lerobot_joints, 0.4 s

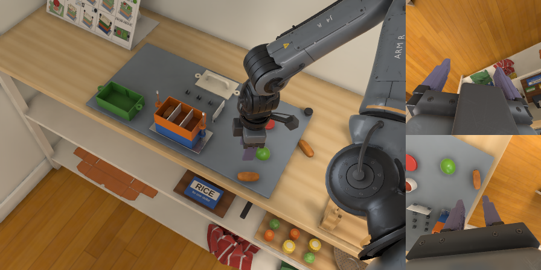R joints 51 139 -92 137 -49 0 103, 71 -536 998, 1 0 -100, 27 96 0, 38. L joints 20 -6 -56 93 37 -113 21, 384 -75 891, 0 0 -100, 0 -100 0, 94. Torso joints 478. Base. Camera 360 -93 1794, -20 -53 -82, -95 32 2
{"right_j1.pos": 50.9, "right_j2.pos": 139.2, "right_j3.pos": -92.1, "right_j4.pos": 136.7, "right_j5.pos": -49.1, "right_j6.pos": 0.2, "right_j7.pos": 102.7, "right_grip.pos": 41, "left_j1.pos": 19.8, "left_j2.pos": -5.7, "left_j3.pos": -56.1, "left_j4.pos": 92.6, "left_j5.pos": 36.6, "left_j6.pos": -112.7, "left_j7.pos": 20.8, "left_grip.pos": 100, "t1.pos": 477.6, "forward.pos": 0.0, "left.pos": 0.0, "turn_left.pos": 0.0}

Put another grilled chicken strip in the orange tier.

{"right_j1.pos": 54.1, "right_j2.pos": 132.0, "right_j3.pos": -106.4, "right_j4.pos": 134.4, "right_j5.pos": -41.6, "right_j6.pos": -9.8, "right_j7.pos": 104.6, "right_grip.pos": 41, "left_j1.pos": 19.9, "left_j2.pos": -5.6, "left_j3.pos": -56.2, "left_j4.pos": 92.8, "left_j5.pos": 36.7, "left_j6.pos": -112.8, "left_j7.pos": 20.9, "left_grip.pos": 100, "t1.pos": 476.5, "forward.pos": 0.0, "left.pos": 0.0, "turn_left.pos": 0.0}
